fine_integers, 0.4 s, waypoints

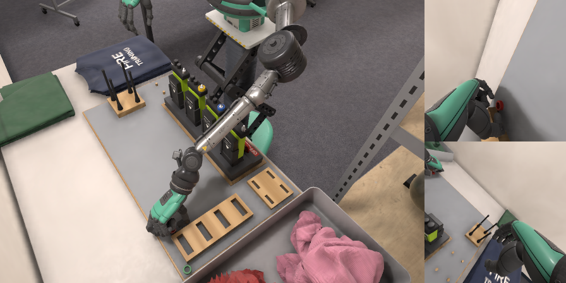R 384 -45 274, 0 0 -100, 98 18 0, 47, tips 15 16 124, 21 78 126, 4 77 125, -13 77 122, -28 80 109. L 625 523 20, 8 47 -88, -99 16 0, 20, tips 17 -22 106, 17 -71 108, 6 -43 74, -10 -40 66, -22 -39 60. Base. Camera 698 825 786, -35 -51 -79, -82 57 0
38383,-4520,27364,-20122,-24062,1,4671,1491,1572,12436,2082,7760,12588,377,7724,12538,-1305,7738,12173,-2790,7967,10928,62482,52323,2031,-17620,20784,4433,2005,1674,-2220,10636,1691,-7113,10758,645,-4338,7380,-992,-3986,6598,-2160,-3901,5982,0,0,0

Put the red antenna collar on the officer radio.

38405,-4507,27353,-20119,-24062,5,4660,1507,1561,12436,2079,7766,12586,381,7751,12532,-1302,7746,12171,-2779,7935,10921,62467,52562,547,-17691,20777,4406,1120,1674,-2714,10636,1817,-6324,10786,646,-4390,7349,-997,-3979,6600,-2139,-3902,5985,-12,5,1
